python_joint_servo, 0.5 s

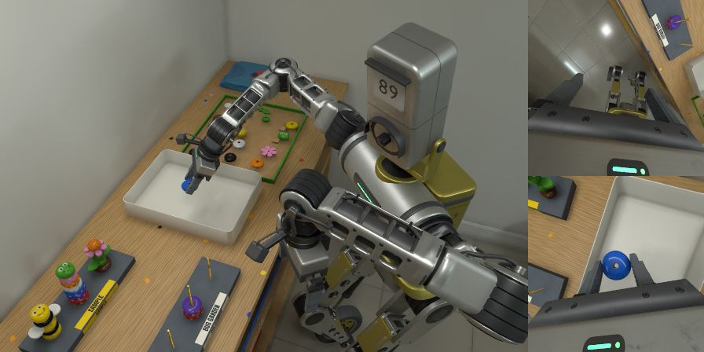R joints 115 80 -123 118 -114 61 53, 459 -376 143, 49 -8 -87, -15 -99 1, 48. L joints 152 40 -120 101 136 -97 52, 358 186 400, 0 0 -100, 0 -100 0, 110. Torso joints 357. Base. Camera 563 589 1069, -24 -69 -69, -95 33 1
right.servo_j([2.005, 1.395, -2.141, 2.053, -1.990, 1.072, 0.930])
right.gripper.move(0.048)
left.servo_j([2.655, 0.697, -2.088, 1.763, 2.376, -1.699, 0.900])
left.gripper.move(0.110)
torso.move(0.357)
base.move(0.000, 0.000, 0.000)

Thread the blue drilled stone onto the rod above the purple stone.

right.servo_j([1.978, 1.078, -2.095, 2.000, -1.850, 0.959, 0.835])
right.gripper.move(0.040)
left.servo_j([2.655, 0.698, -2.088, 1.765, 2.376, -1.698, 0.901])
